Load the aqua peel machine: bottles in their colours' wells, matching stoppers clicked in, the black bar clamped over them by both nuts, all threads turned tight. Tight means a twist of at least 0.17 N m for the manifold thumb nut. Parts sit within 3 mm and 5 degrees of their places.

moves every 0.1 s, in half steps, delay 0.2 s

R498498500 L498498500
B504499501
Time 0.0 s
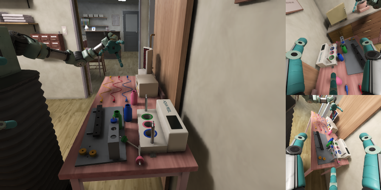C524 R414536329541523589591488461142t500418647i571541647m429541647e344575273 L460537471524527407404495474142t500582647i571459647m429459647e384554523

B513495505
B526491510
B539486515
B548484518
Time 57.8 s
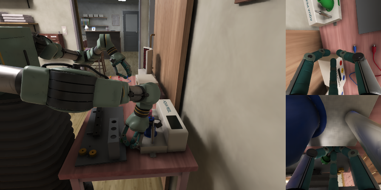C524 R488613373473596495460484410007t500487647i508506648m491506647e460531326 L478568472554582483421544458020t500518646i515491646m484491647e398553522

Rt500518491i484489487m516490488
Rt500518490i482487486m516488487
Ri483487487
Ri482488486m516489488 L497496493498500500500
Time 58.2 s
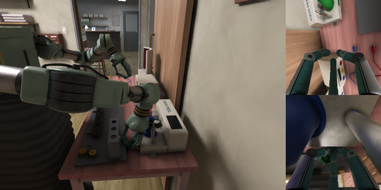C524 R488613373473596495460484410002t500489647i505505646m494505645e460531326 L478568472554582483421544458020t500518646i515491646m484491647e398553522

R496494499 L498492483496502499500
R496488499 L497488467488502497500
R494482501 L498482444480502496500
R496472501500500498500 L497476421473502494500e526526475
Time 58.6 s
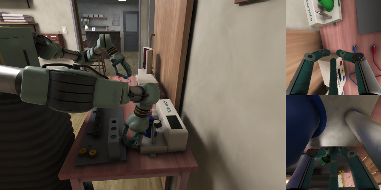C524 R488613373473596495460484410001t500489646i505505646m494505645e460531325 L478568471555582481421543457020t500518646i515491646m484491647e399553522

R496466501501500496500 L498470399465502492500e532536468
R500460500500500492500 L497466385459504491500e538544457
R502458500501500486500 L497464378455504490500e538550451
R508454500502500482500 L496464380457504492500e539552447
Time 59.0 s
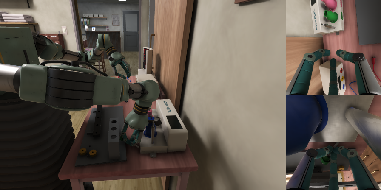C524 R488609373474596495460485410001t500489646i505505646m494505645e460528324 L478565458557576469421539452020t500518646i515491646m484491647e403558518

R510450500503500478500e497474475 L495464384457504492500e537554443
R511446498501500478500 L499468387461504493500e539556435
R510438500502500480500 L505476388463504492500
R509428504503502486500 L511486396469504493500
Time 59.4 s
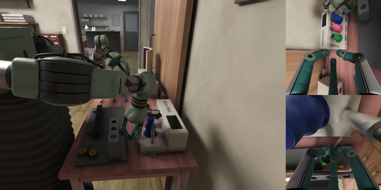C524 R490602373483599496459490409001t500489646i505505645m494504645e460523320 L478559439559564451422530445020t500518646i515491646m484491647e409565510

R509418514507506495500 L516496411475502494500
R507414534515514505500 L519502433482502496500
R510412558525524516500 L518508455
R511416580535534524500 L514508474
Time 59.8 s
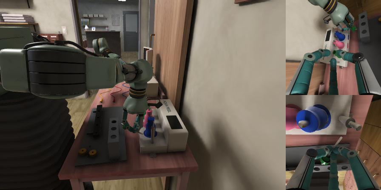C524 R492591375491600498457494410001t500489646i505505645m494504645e459516318 L480557423560552440422523442020t500518646i515491646m484491647e414574499

R515418598544540532500
R512426601545542535500 L501500494
R511434595544540532500
R507446577537534527500
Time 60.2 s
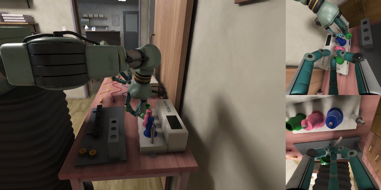C524 R494578388479596520441504419001t500489646i505505645m494504645e460517323 L482558418560550438422522442020t500518646i515491646m484491647e415576495

R505460559528526521500
R502474535518516512500
R500486518511508507500
hold
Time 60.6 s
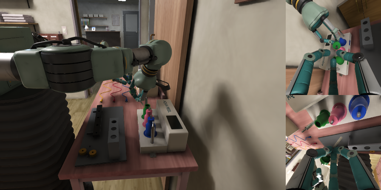C524 R495569401471586542427508432001t500489646i505505645m494504645e461520328 L482558418560550438422522442020t500518646i515491646m484491647e415576495

hold
hold
hold
hold
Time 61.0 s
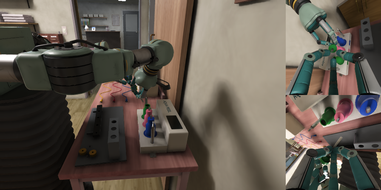C524 R495568403471584546425509434001t500489646i505505645m494504645e461520328 L482558418560550438422522442020t500518646i515491646m484491647e415576495

hold
R496498499
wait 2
L501496496502500502500
L505496495505502505500
L511498488508504510500
L516502485510506512500
L517504481510506512500
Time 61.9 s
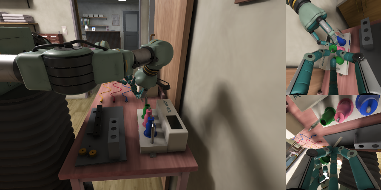C524 R495568403471584546425509434001t500489646i505505645m494504645e461520328 L483558418559553438421521443020t500518646i515491646m484491647e417574495

L517506481508504510500t500496500i497502500m504502500
L512506482505502507500t500495500i496502500m505503500e524496477
L509504488t500495500i496503500
L504502491t500495500i496503500m505503500
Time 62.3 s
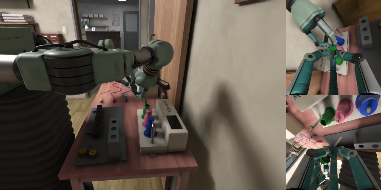C524 R495569403470584546425509434001t500489646i505505645m494504645e461520328 L486560415553559439418519446014t500515647i514492647m487492647e422570493

L501500494t500495500i496503500m505503500
Lt500495500i495502500m505503500
L500500498t500499500i499500500m502501499
Lt500492495i489506493m511507492
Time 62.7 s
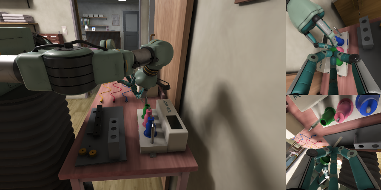C524 R495569403471584546425509434001t500489646i505505645m494504645e461521328 L487560414553559439418518446005t500510647i510495647m491495648e423571491

Lt500485490i480512485m520512484
L498498498t500480486i474515479m526515479
Lt500480488i475514481m525514481
Lt500481488
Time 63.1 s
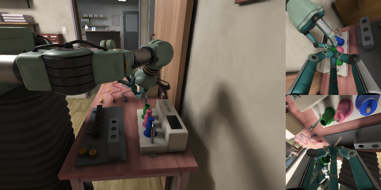C524 R495568403470584546425509434001t500489646i505505645m494504645e461521328 L487561414553559439418518446001t500508645i509496646m493496646e423571491

Li475514481
Rt500514492i485489488m514491489
R496496499t500507496i494495495m506496495
R497496497t500498499i505501500m495502500
R497494497t500495500i509503501m492504502
R497490495t500495500i509503501
R500484492
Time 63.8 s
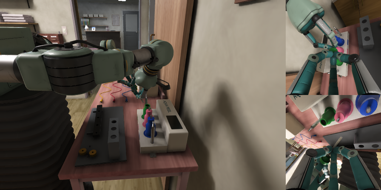C524 R495568403470584546425509434005t500487646i507506645m492506645e461520328 L487561414553559439418518446001t500508645i509496646m493496646e423571491

R504476480
R510464463t500500501m499500500
R513460443t500501500 L500496498503500503500
R513460423 L506496499509500506500
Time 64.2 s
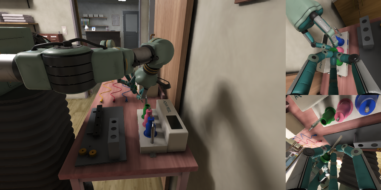C524 R496566402471584546425509434018t500483646i515508646m486508647e460519327 L487561414553559439418518446001t500508645i509496646m493496646e423571491

R503476415496502499500t500492500i507504500m492504500 L516496500519500517500
R489494422494506499500t500483500i514508500m485509500 L531498501531500527500
R462518448488510497500t500482500i515509500m484509500 L544496504543498538500
R438536484483516494500 L554496506553498547500
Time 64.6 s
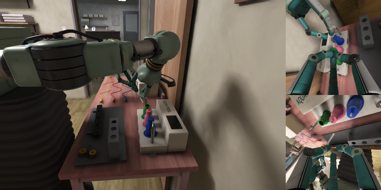C524 R498561390471584545425509435026t500479647i518510646m482510646e459515318 L488561414550565443417517447001t500508645i509496646m493496646e428565491

R416550520479520493500m495503500 L558496507558498552500
R402558544475524492500 L559494509560498552500e587352407
R397562557475524492500 L557494509558498550500
R396562563475526492500 L554496508555498547500
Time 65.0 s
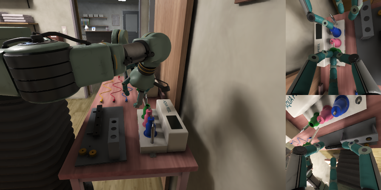C524 R489567387477589539420506441055t500464647i531518646m469518647e457518310 L497562415530589465414510450001t500508645i509496646m493496646e443541483

R393564564473526492500e513528544 L546496506547498539500
R388566567473528492500 L534498506534498530500
R388568567471528491500 L520496504523498517500
R390566568473528492500
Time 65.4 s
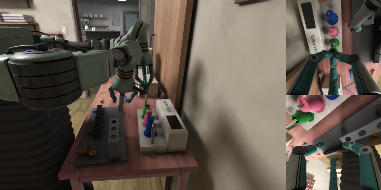C524 R473578397486595529412502452056t500464647i531518646m469518647e458521315 L505562417506600493413502452001t500508645i509496646m493496646e451524464

R393564566473526492500
R395562565473526492500 L497498503
R400560562475524492500
R407558557477524493500
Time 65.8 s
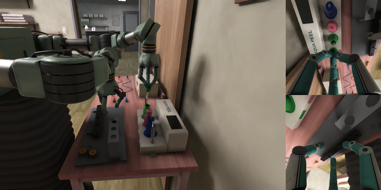C524 R456589407494599515406500465056t500464647i531518646m469518647e461525331 L507562418500600500413500451001t500508645i509496646m493496646e452521459

R422548546481520494500
R441534534485516495500 Li475514480m524513482
R463520520
hold
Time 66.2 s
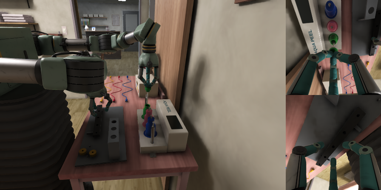C524 R442598416499600503403500477056t500464647i531518646m469518647e460528349 L507562418500600500413500451001t500508645i509496646m493496646e452521459

hold
hold
hold
hold
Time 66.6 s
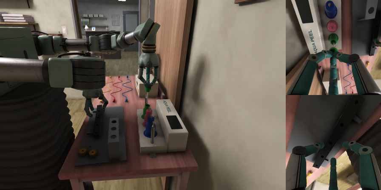C524 R439600417500600500402500480056t500464647i531518646m469518647e459529352 L507562418500600500413500451001t500508645i509496646m493496646e452521459

hold
R500496500 L496496499
hold
L496496499
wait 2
